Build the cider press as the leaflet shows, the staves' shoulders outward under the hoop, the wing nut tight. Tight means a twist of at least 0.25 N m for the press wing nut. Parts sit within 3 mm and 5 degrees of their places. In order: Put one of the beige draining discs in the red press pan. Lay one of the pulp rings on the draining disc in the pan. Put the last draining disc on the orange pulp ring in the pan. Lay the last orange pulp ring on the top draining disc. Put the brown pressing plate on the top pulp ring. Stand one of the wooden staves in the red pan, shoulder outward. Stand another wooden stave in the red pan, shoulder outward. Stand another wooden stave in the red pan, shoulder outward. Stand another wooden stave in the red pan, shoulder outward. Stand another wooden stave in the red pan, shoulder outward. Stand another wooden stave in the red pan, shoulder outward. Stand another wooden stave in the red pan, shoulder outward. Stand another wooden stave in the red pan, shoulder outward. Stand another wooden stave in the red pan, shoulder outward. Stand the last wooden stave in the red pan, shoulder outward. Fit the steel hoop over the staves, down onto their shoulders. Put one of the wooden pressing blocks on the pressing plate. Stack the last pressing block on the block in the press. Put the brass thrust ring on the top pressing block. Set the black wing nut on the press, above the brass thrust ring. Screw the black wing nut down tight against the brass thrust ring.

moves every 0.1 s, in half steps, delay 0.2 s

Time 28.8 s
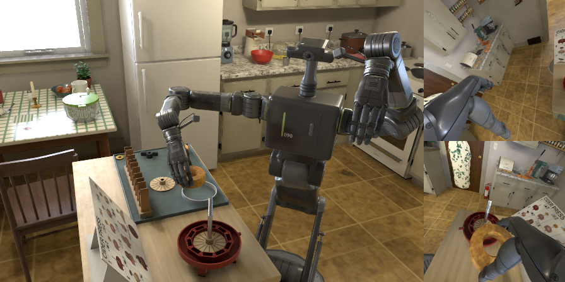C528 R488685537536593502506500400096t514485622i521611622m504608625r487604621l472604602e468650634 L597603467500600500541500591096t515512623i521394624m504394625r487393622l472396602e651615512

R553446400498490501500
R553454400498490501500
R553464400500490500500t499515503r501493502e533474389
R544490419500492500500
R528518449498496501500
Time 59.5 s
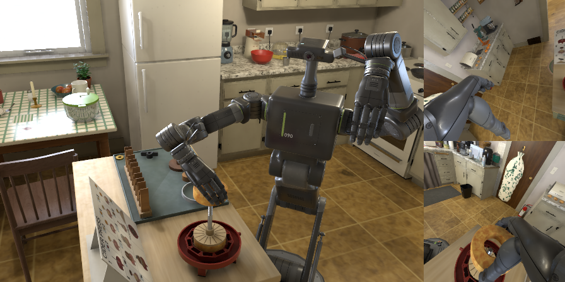C528 R504677503527593523565500424096t514485621i521607623m504607626r487603622l472603603e487661579 L597603467500600500541500591096t515512623i521394624m504394625r487393622l472396602e651615512

R503514503498500501500
R504534505494500502500
R504560507
R504574505t500515503i499492502
R503584503e498540515
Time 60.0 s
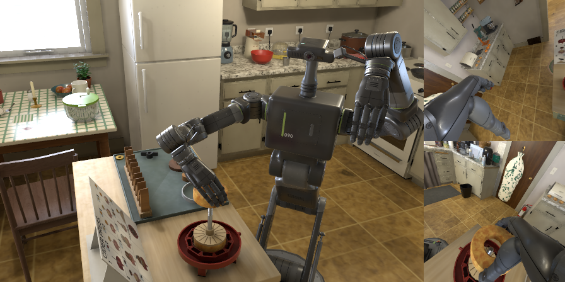C528 R505683503527594521565498424096t514485621i521607623m504607626r487603622l472603603e486665581 L597603467500600500541500591096t515512623i521394624m504394625r487393622l472396602e651615512

R501584502e500538513
R501584502e504538511
R503584501e507538508
R503582501
R503580501
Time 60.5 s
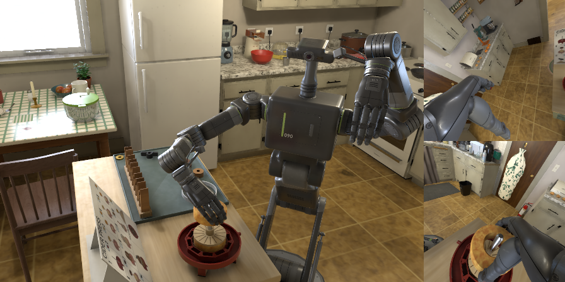C528 R505705503527594521565498424096t515486621i521607622m504607626r487603622l472603603e486675584 L597603467500600500541500591096t515512623i521394624m504394625r487393622l472396602e651615512

R503558501
R501530502
R501508502
hold
hold
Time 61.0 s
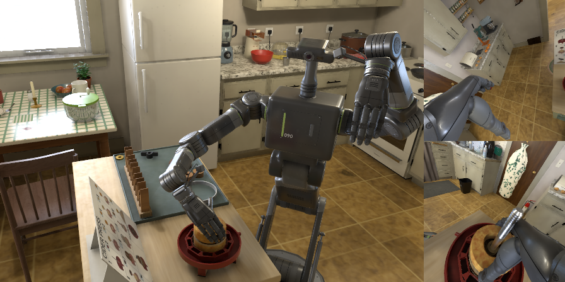C528 R505718503527594521565498424096t515486621i520607622m504607626r487603622l472603603e487681585 L597603467500600500541500591096t515512623i521394624m504394625r487393622l472396602e651615512

hold
hold
Rt497515503m500489501r501494501
hold
R501494504
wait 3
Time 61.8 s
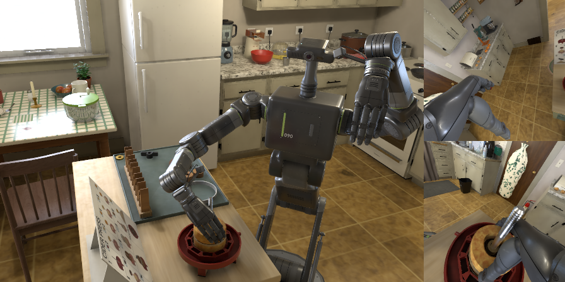C528 R505717503527594521565498424096t515485621i520607622m504607626r487603622l472603603e487681585 L597603467500600500541500591096t515512623i521394624m504394625r487393622l472396602e651615512

R501500502t498511503i500494502m500492501r501495501
Rt499504501i500498501m500497501r500498500
Rt500499500i500501500m500501500r500501500
Rt500499499i500501499m500501499r500502500l500501499
Rt500498499i500501499m500502499r500502500l500502499
Rt500498498i500502498m500502498r500502500l500503498
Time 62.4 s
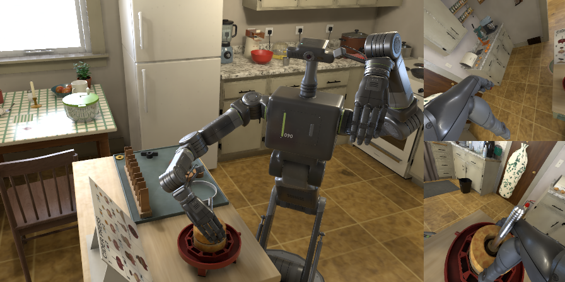C528 R505718504527594521565498424096t515483621i521609622m504609625r487605622l472603603e487681585 L597603467500600500541500591096t515512623i521394624m504394625r487393622l472396602e651615512

Rt500496498i500507496m500507496r500507497l499509494
Rt500493496i500509495m500510493r500513492l499513490
Rr501512492
Rt499496497
R501496502t500498499
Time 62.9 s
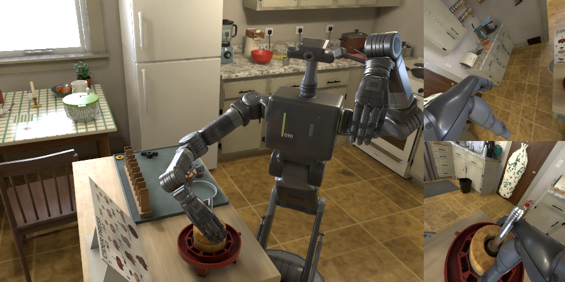C528 R505718504527594521565498424096t515476617i521618617m504618619r487616616l472612597e487681585 L597603467500600500541500591096t515512623i521394624m504394625r487393622l472396602e651615512

R492480502499502498500r500501500
R480464504r500501500
R458458505
R442464508
R440474508502502499500
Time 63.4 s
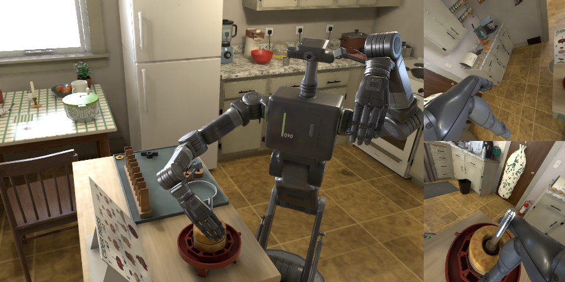C528 R501713504528594520565498424096t515475616i521619616m504620618r488620614l472614595e486678585 L597603467500600500541500591096t515512623i521394624m504394625r487393622l472396602e651615512

R450480507
R472490504
R489494504
hold
R503496501
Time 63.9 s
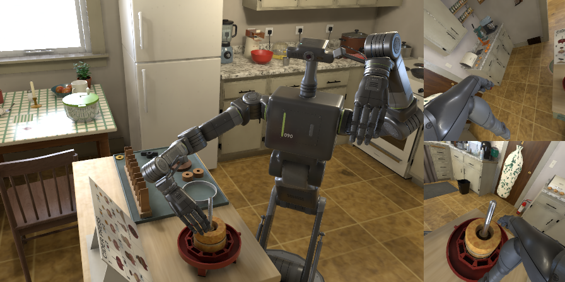C528 R490709505529594521564498423096t515475616i521619616m504620618r488620614l472614595e486674583 L597603467500600500541500591096t515512623i521394624m504394625r487393622l472396602e651615512

R503498501
hold
Rt501503502i501497503m501498501r500491503l500501499
Rt501507505i502492506m501493504r500457503l501481510
Rt501511506i503488507m502489506r501427478l504445506
Rt500511505m502489506r502433453l507428479
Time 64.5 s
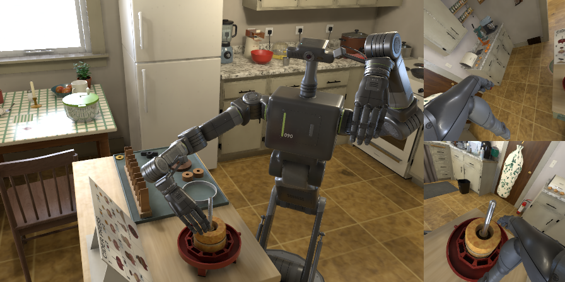C528 R490709505528594521564498423096t515477618i522616619m504618619r488606617l472610598e486673583 L597603467500600500541500591096t515512623i521394624m504394625r487393622l472396602e651615512

Ri501494503r502464455l505448457
Rr501491476l503479461
Rm500499501r501499491l501498480
Rr500500495
Rr500501496l500500496
